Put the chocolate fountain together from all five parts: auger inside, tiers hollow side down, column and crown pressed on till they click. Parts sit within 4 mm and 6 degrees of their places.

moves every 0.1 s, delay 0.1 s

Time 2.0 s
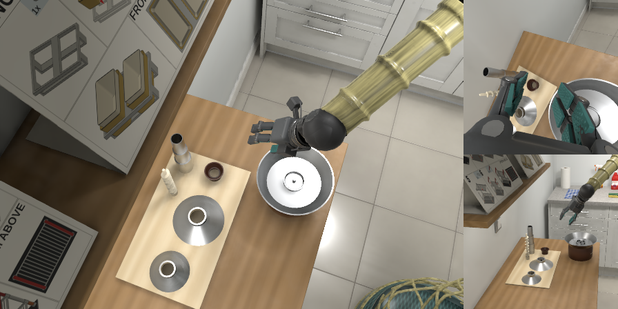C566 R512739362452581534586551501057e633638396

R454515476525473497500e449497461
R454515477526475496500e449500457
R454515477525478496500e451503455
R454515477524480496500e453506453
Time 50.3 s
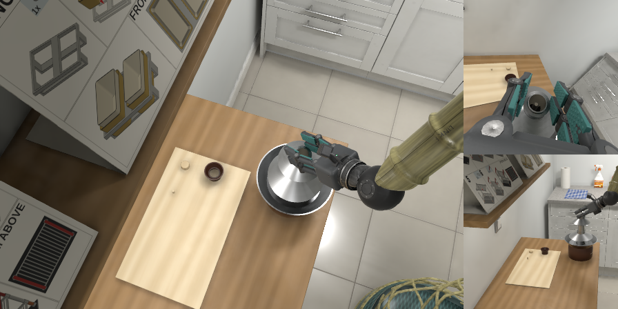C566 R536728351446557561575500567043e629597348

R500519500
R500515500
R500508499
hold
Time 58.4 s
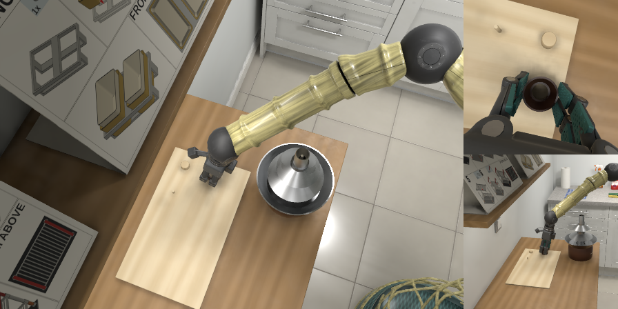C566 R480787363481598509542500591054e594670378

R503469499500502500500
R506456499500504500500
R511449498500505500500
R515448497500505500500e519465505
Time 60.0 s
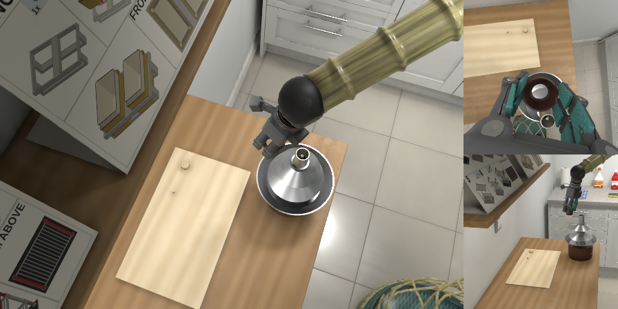C566 R524715353484598515571501570054e639613380

R540494490500504499500
R530506492500503499500
R515513496
R504513499e498505504
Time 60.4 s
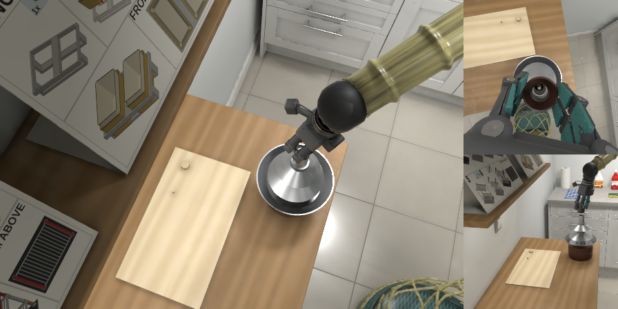C566 R537715350485598516574500567054e648608380

hold
hold
R501500499
hold
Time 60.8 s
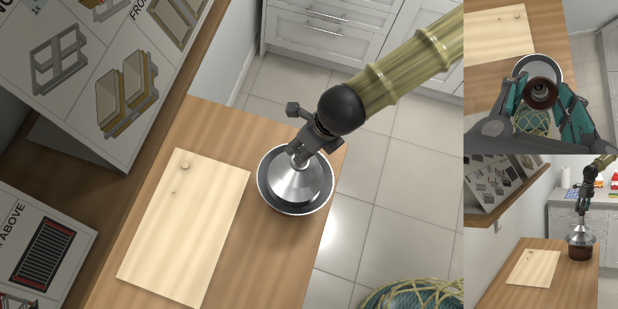C566 R537717350486598516574500567054e647609381

hold
hold
R500500499
R499502499
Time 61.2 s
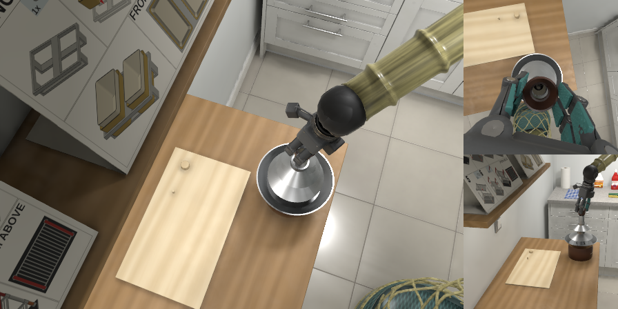C566 R537718350486598516574500567054e647609381

R499505499
R499506499
R500505500
R500505500
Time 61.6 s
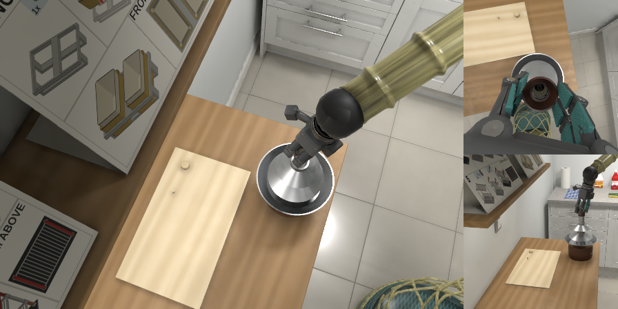C566 R537720350486598516574500567054e646610381

R500505500
R500505499
R500505499
R500504500
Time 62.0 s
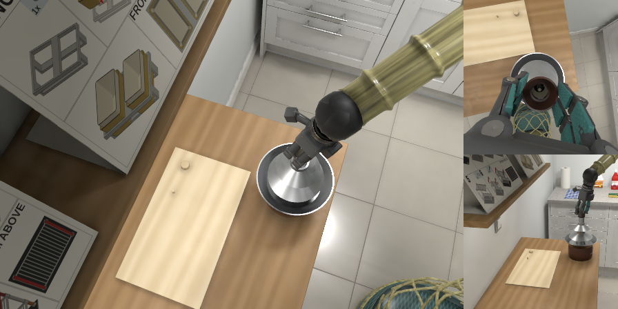C566 R537722350486598516574500567054e645610381

R500504500
R500505499
R500507499
R499508500
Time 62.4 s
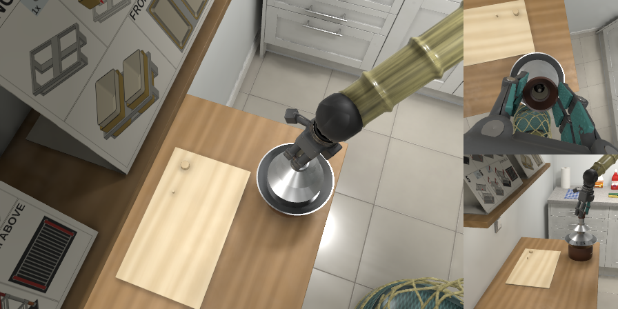C566 R537723350486598516574500567054e644610381

R499509500
hold
R499509500
hold
hold
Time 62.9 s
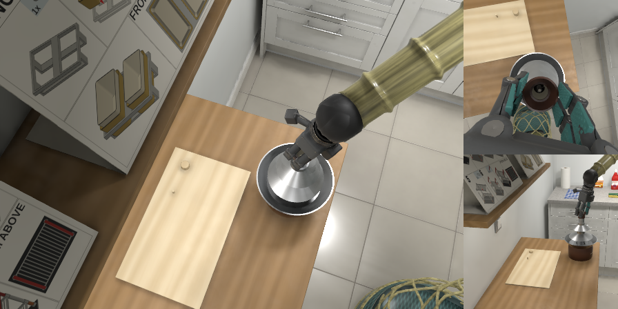C566 R537723350485598516574500567054e644610381

R499507500499500499526
R499506500
R499504500
R500496499
R502490498
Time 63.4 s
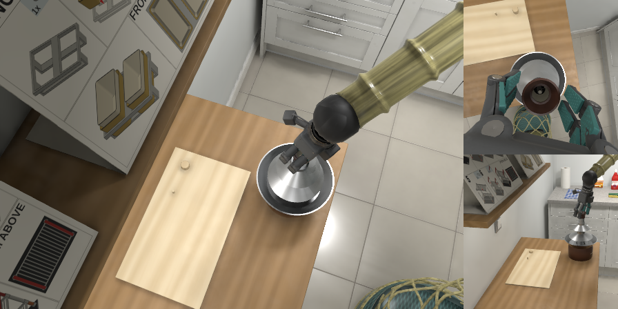C566 R537725350486598515574500567080e644611381

R503486497
R503476495
R506467492e516490498
R513467486e518488497
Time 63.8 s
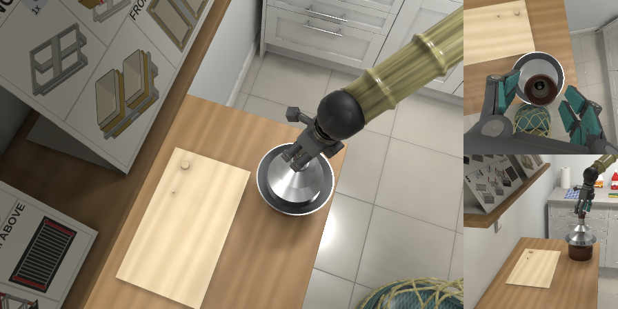C566 R538717348486598515574500567080e649608380

R519473479e518486494
R523485474e515486492
R524495473e512488491
R519500478e508492493
